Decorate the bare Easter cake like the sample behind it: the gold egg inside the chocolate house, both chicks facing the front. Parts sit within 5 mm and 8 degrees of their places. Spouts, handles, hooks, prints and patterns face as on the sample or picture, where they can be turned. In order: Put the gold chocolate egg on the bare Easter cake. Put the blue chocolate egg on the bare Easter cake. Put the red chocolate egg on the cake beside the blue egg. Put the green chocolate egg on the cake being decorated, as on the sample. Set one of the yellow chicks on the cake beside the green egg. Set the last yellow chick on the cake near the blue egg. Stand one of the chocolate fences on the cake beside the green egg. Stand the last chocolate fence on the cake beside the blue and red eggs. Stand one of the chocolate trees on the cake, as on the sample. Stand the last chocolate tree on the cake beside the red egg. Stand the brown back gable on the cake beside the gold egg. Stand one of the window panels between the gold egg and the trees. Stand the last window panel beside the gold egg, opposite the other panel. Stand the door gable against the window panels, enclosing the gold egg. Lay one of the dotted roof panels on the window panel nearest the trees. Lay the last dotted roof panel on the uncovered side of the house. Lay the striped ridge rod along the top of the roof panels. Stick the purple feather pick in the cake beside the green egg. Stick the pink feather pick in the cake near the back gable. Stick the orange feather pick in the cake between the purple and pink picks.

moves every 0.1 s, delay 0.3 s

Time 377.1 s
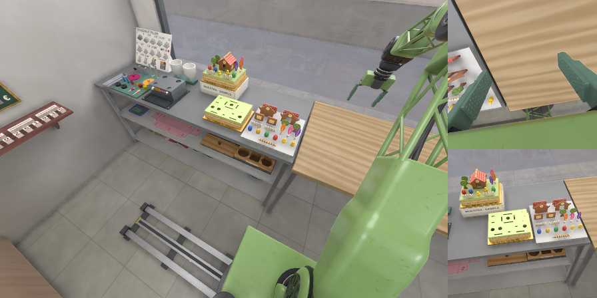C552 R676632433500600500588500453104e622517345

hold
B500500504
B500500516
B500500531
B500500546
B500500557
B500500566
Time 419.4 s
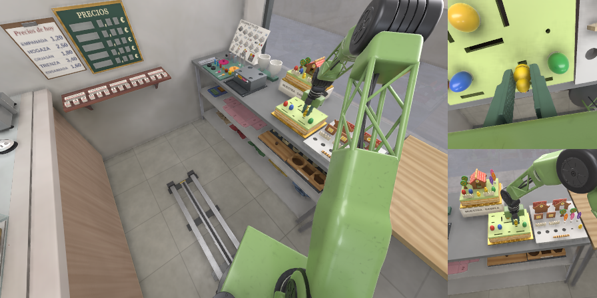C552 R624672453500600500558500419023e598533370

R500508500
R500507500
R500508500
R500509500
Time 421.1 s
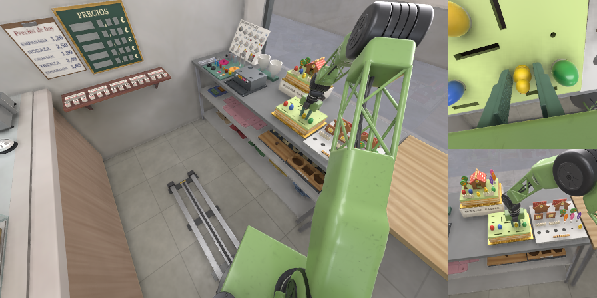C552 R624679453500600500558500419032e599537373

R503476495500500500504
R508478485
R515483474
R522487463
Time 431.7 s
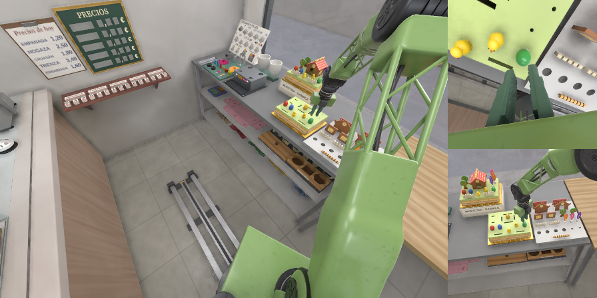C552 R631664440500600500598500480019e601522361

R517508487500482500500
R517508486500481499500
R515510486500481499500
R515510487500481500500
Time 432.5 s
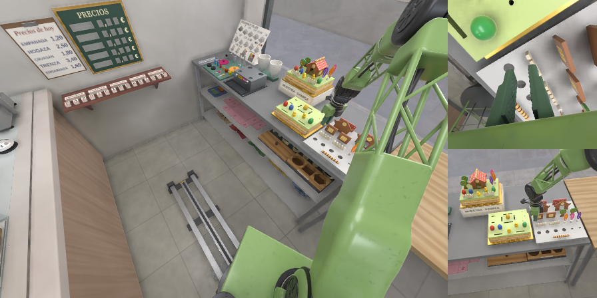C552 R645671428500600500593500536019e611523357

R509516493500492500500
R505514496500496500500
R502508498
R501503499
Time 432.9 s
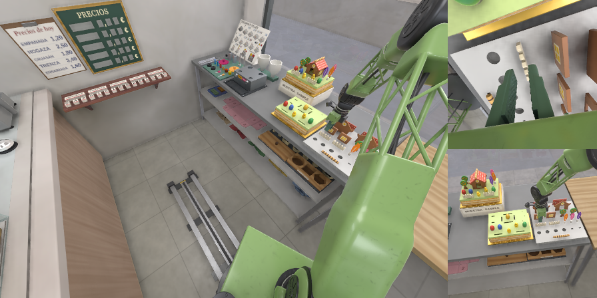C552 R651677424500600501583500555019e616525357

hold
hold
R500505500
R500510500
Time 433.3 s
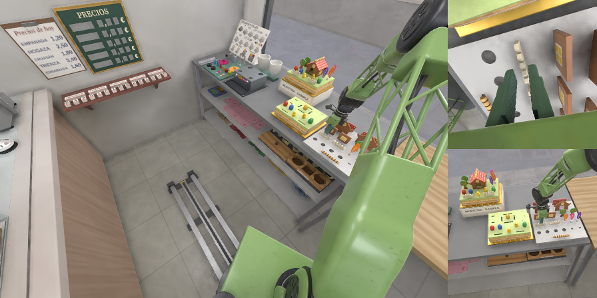C552 R651680423500600500582500557019e618527358

R500518500
R500522500
R500519500
R500512500
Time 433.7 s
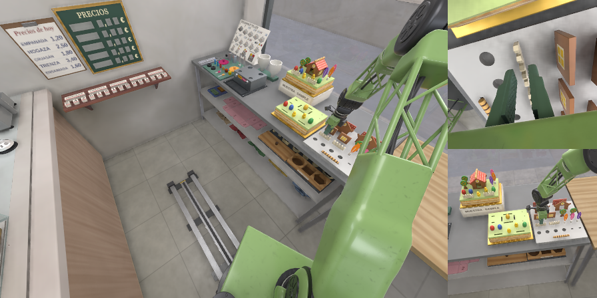C552 R651682423500600500582500557019e618529358

R500506500
hold
hold
R500499500500500500488
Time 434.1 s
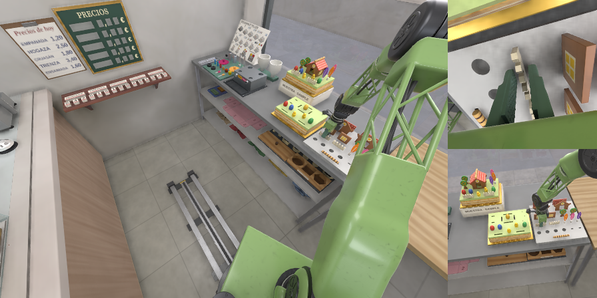C552 R651690423500600500582500557019e620534362

hold
hold
hold
R500499500
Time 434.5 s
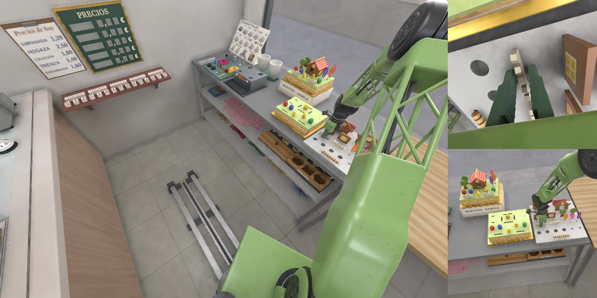C552 R651691423500600500582500557019e620534362

R500495500
R500489500500500500497
R500481500
R499475500
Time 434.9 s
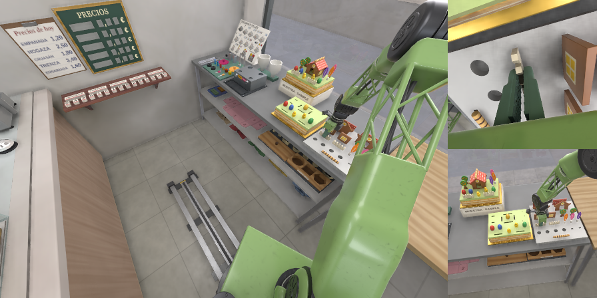C552 R651690423500600500582500557007e620534362

R496471502
R492468505
R483467511
R474467516
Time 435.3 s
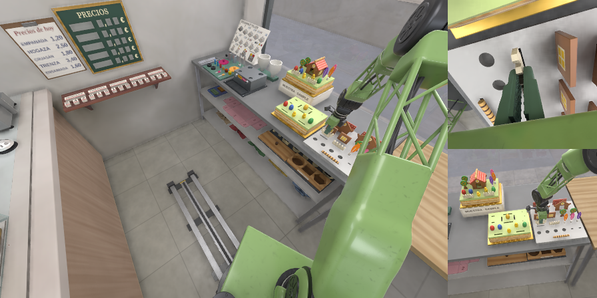C552 R651681423500600500582500557006e618529359

R466471521499499500500
R463476523
R461484523
R462492523
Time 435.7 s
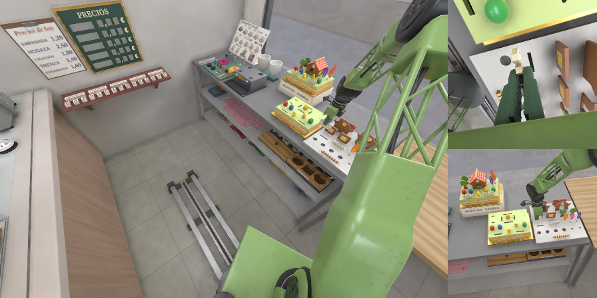C552 R644669427500600500582500557006e611521356

R468501520
R474510516
R481518511
R487522508501499500500
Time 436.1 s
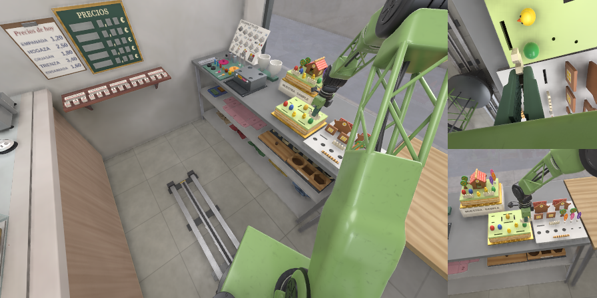C552 R626662438500600500582500558006e599519358

R493520504
R497514502500500500500
R499508500
R500503500
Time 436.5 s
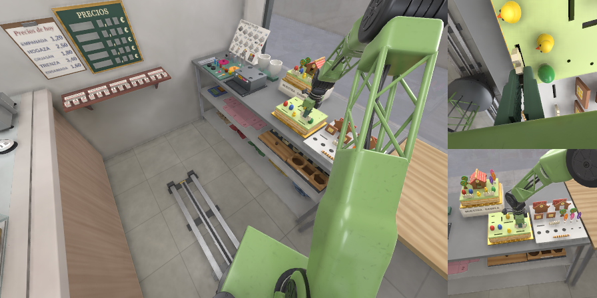C552 R619669443500600500581500558006e595524364

hold
hold
R500504501
R500508501
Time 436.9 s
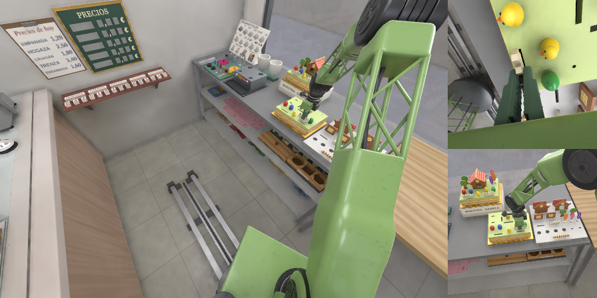C552 R618672443500600500581500558006e595526366

R501509501
R501507500
R500507499
R500509500
R500510500
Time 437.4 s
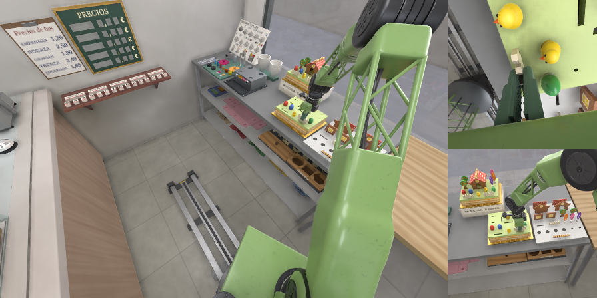C552 R618675443500600500581500558006e595528367

R500510500
R500509500
hold
hold
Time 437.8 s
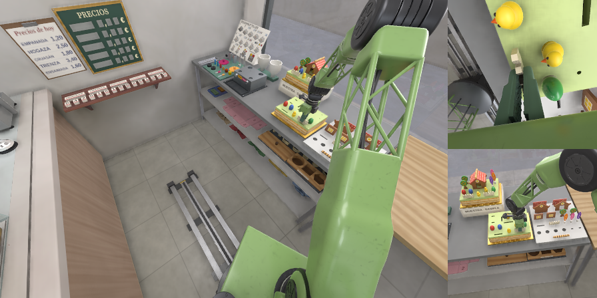C552 R619677443500600500581500558006e596529368

R500502500
R500501500500500500508
hold
hold
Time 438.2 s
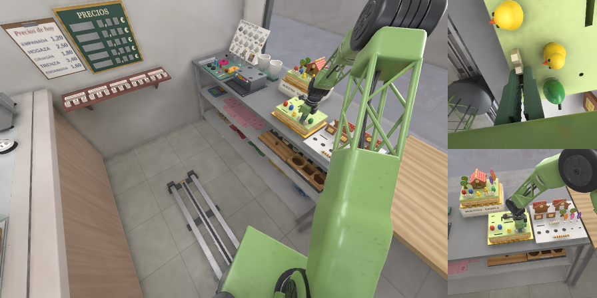C552 R618679443500600500581500558006e596530369

hold
R500498500
R500493500
R500487500
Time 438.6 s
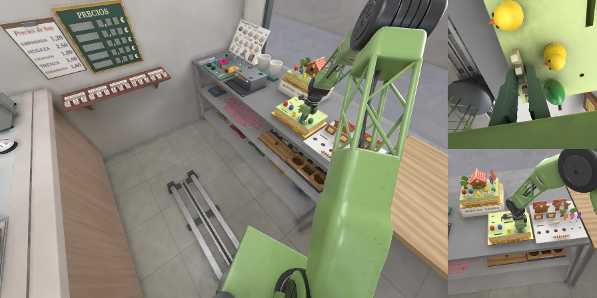C552 R618679443500600500581500558014e596530369

R501479499
R503474498500500500505
R509475493499500499500
R516481486
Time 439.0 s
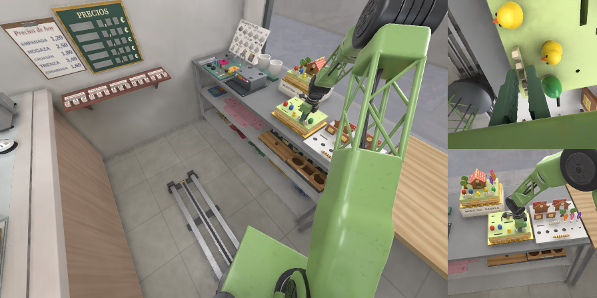C552 R618676443500600500581500558014e595528367

R527489477497500498500
R536493470496500497500
R541499466495501497500
R542503464495501497500
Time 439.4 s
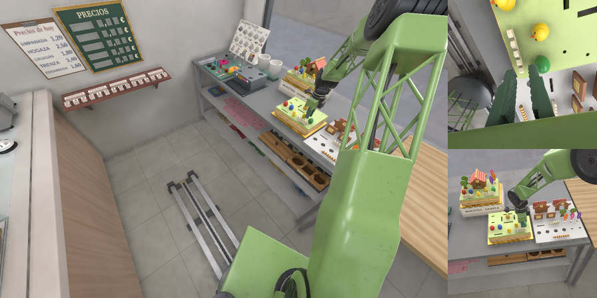C552 R624665439501600499581500558019e596522362

R543508463495500497500
R542511464495500496500
R541515465495500496500
R539518466495500497500
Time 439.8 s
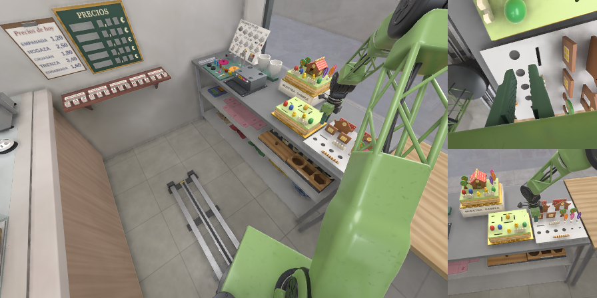C552 R641665424506600492582500558019e605519356

R535521471496501497500
R528523477497501497500
R516520486
R508515493
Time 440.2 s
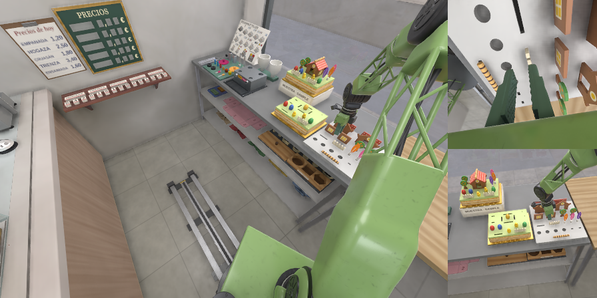C552 R657671411510599486582500558019e616521353

R502508498
hold
hold
R500505500
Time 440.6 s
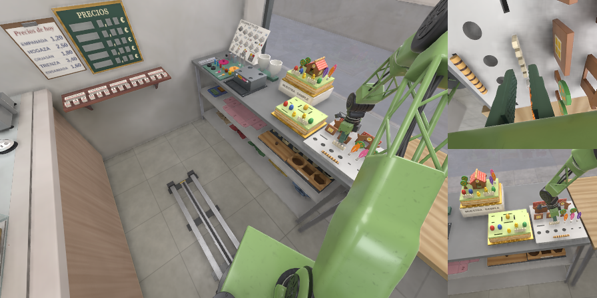C552 R665680403512598483582500557020e623525353

R500511500
R500518500
R500521500
R500519500
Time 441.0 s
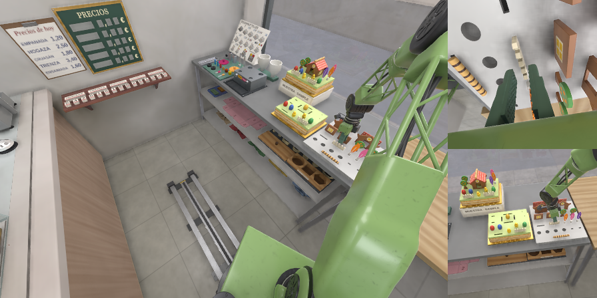C552 R665682403512598483582500557019e623526354

R500513500
R500505500
hold
hold
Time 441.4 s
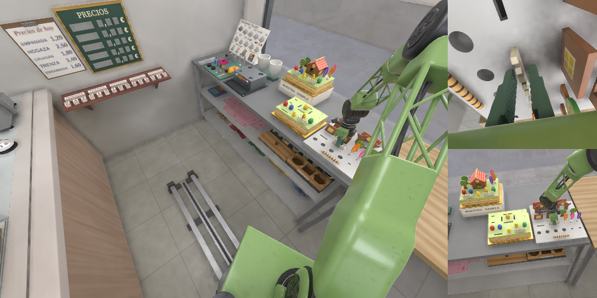C552 R665690403512598483582500557019e625532357

R500500500500500500487
hold
hold
hold
hold
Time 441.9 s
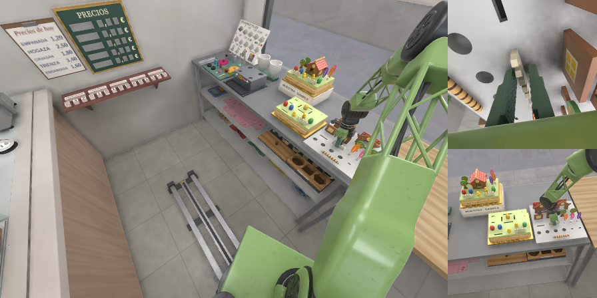C552 R665690403512598483582500557019e625533358

hold
R500497500
R500492500
R500486501
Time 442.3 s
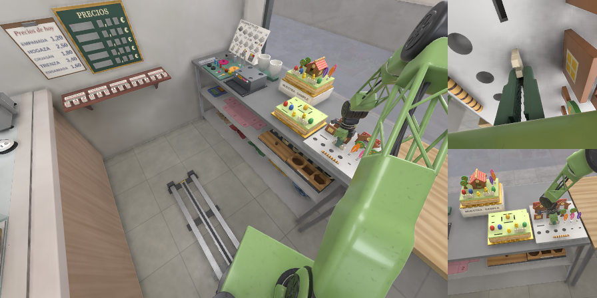C552 R665690403512598483582500557007e625533358

R499481502
R494476507
R486473514
R478472522
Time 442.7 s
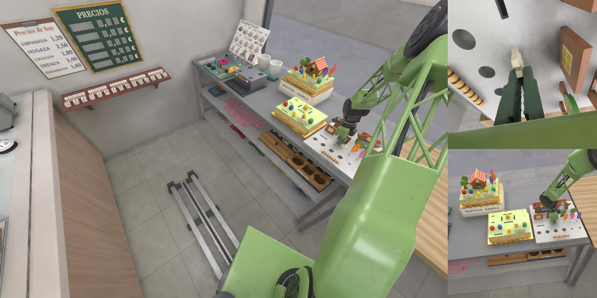C552 R665686404512598483582500557007e624531357

R472472528
R468475532
R466478534499499500500
R466479535
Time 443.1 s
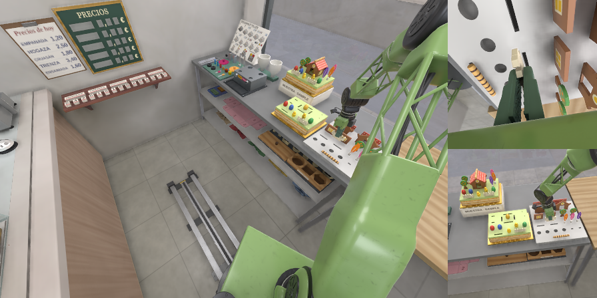C552 R658674411512598483582499557007e618524355

R465481535
R465483535
R464485536
R464487537
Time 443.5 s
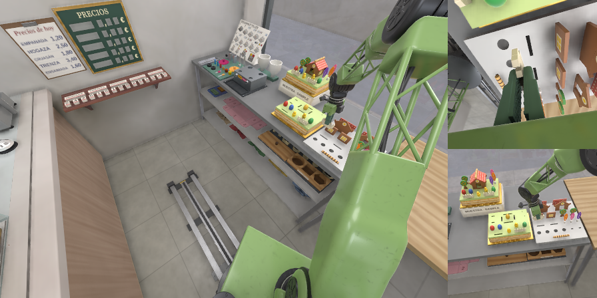C552 R643665426513598483582500558007e606522359

R464490537
R464493537
R463495537
R463499538501499500500
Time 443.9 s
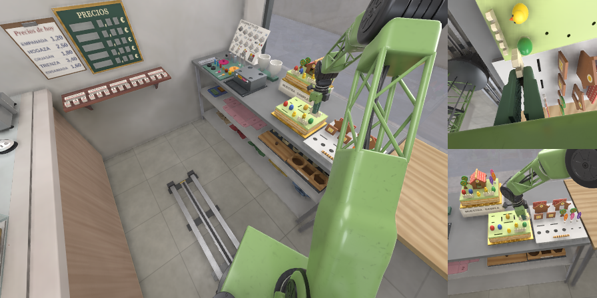C552 R628658441512598483582500558007e595524364

R464504537
R467510533
R472516528
R479522522
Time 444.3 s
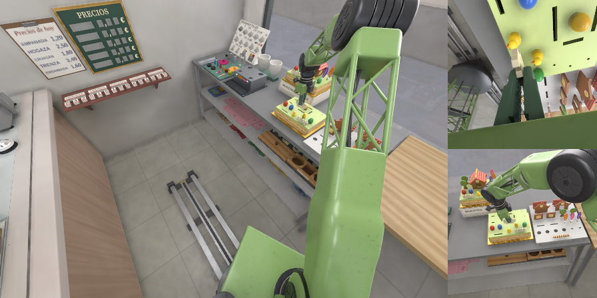C552 R612657457513598483581500558007e585531372

R485527516
R491526509
R495520504
R499511502
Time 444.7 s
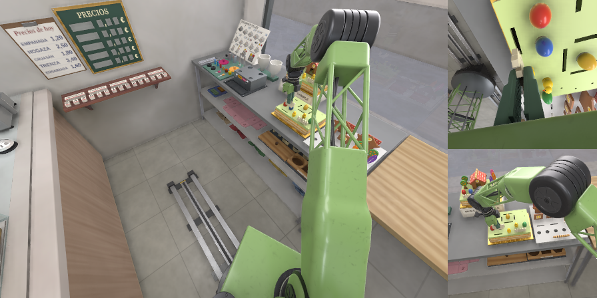C552 R601665469513598483581500558007e578541381

R500505500
hold
hold
hold
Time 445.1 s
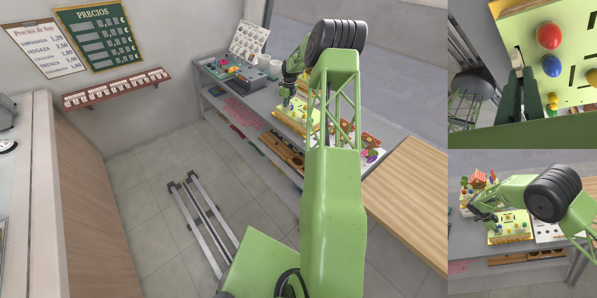C552 R599672470513598483581500558007e577548385

R500504501
R499508501
R499510501
R500508500
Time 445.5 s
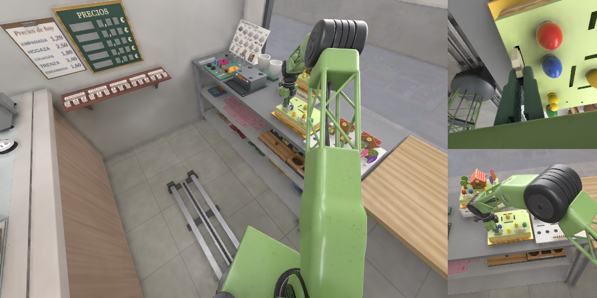C552 R599672470513598483581499558007e577548385

R501507500
R500509500
R500510500
R500510500
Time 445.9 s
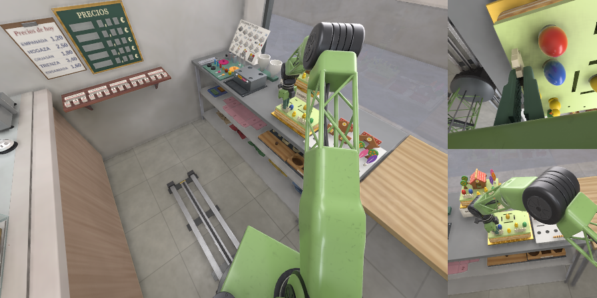C552 R599675471513598483581500558007e577550386

R500509500
hold
hold
hold
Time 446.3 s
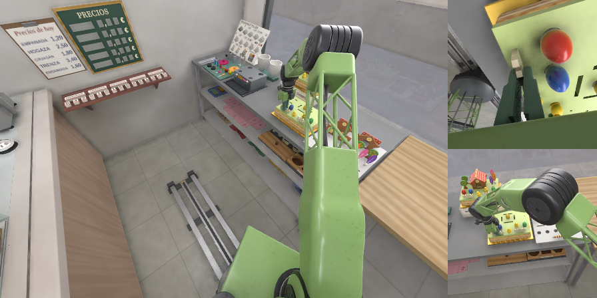C552 R599678471513598483581499558007e577551387

R500502500
R500500500499500500508
R500499500
hold
hold
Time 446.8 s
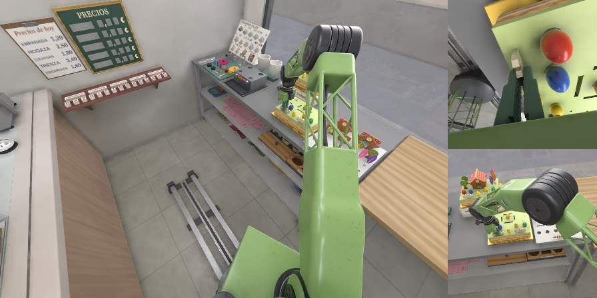C552 R599679470512598484581499558007e577551387

R500499500
R500493500
R501486500
R502479499
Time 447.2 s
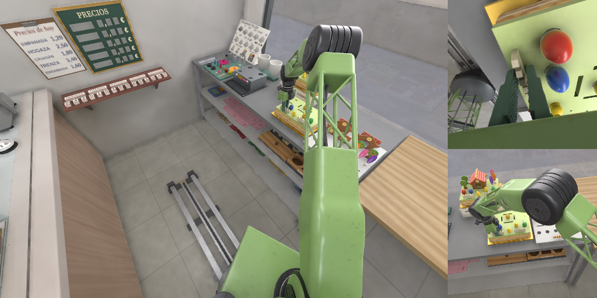C552 R599678470512598483581500558015e577551387

R504475497500500500506
R511475490501500500500
R521481483501500501500
R532485474501500501500
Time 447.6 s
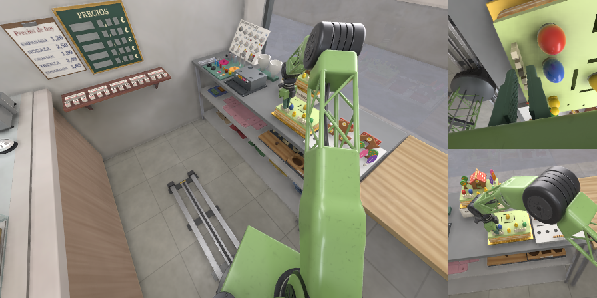C552 R599673470512598483581500558015e577548385

R539488469502500501500
R542489465502500502500
R543493465502500502500
R543496465502500502500
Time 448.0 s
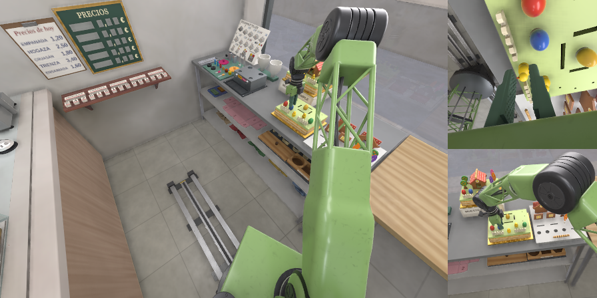C552 R605665465512598484581500558021e582539378

R543496465503500502500
R544497465503501502500
R543498465502501502500
R542500465502500502500
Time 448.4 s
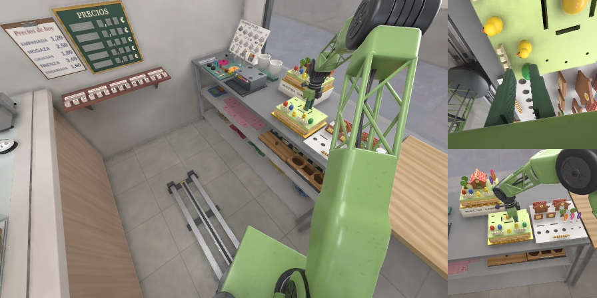C552 R626661448509599488581500558021e594528368

R543501465502500502500
R544501464503500502500
R543503465503500502500
R543504465502500501500
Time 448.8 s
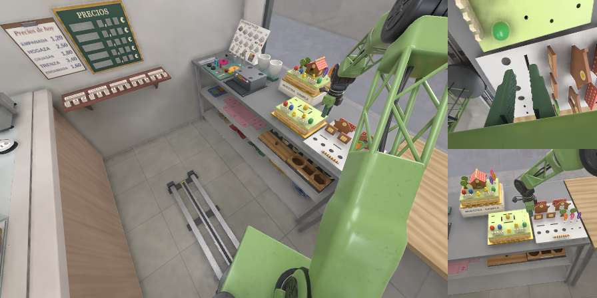C552 R645660433506600492582500558021e607522358

R543505465502500501500
R543506465503501502500
R542508466
R538512469501500501500
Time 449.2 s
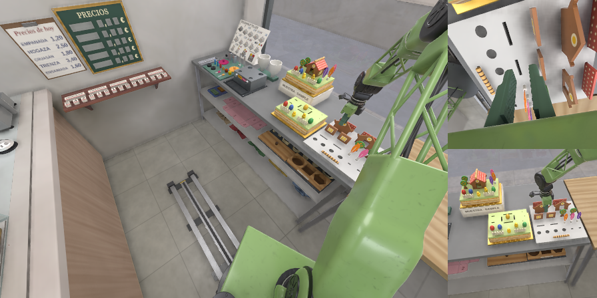C552 R663662418503600496582500558021e620518348

R532514474501500501500
R522514482
R511512491
R503507497
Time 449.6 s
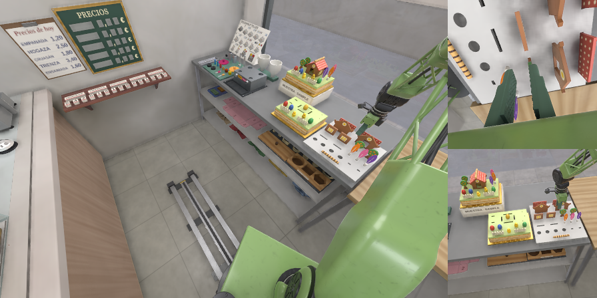C552 R681665403500600499582500557021e633519340

hold
hold
hold
R500506500
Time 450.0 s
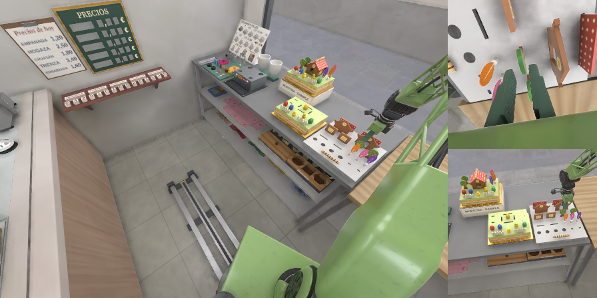C552 R687670398500600500582500557021e638521338

R500513500
R500522500
R500526500
R500522500
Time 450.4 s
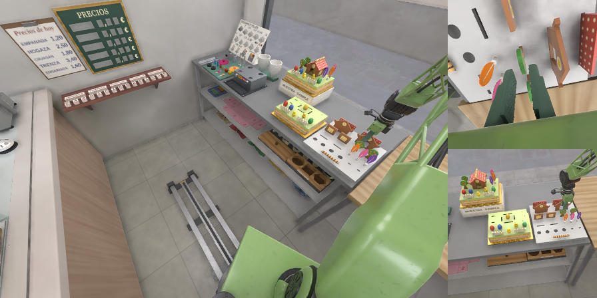C552 R687670398500600500582500557021e639521338

R500515500
R500506500
hold
hold
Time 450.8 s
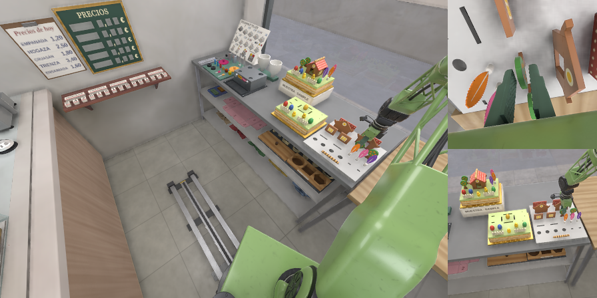C552 R687681398500600500582500557021e641527342

R500499500500500500486
R500500500
hold
hold
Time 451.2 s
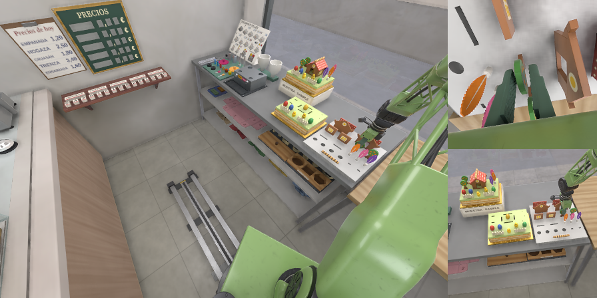C552 R687682398500600500582500557021e642528343

hold
hold
R500497500500500500497
R500491500
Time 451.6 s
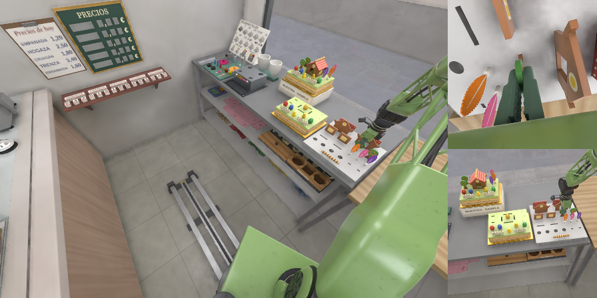C552 R687682398500600500582500557006e642528343

R499483501
R499476502
R496470506
R493466512
R487467521
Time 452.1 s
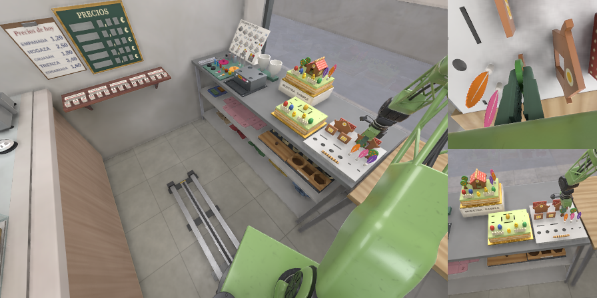C552 R687679398500600500582500557006e641526341

R482469530
R477474538
R475479543
R473484545501499500500
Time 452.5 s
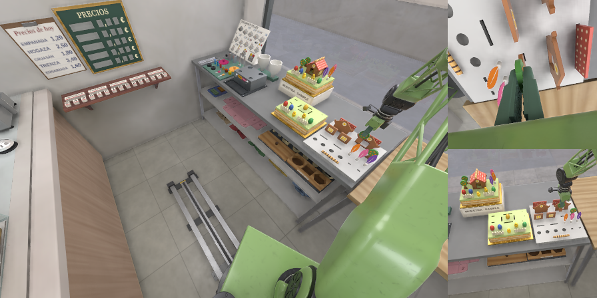C552 R685666402500600500582500557006e635519339

R473488546
R472490547
R472494548500500500500
R471497547
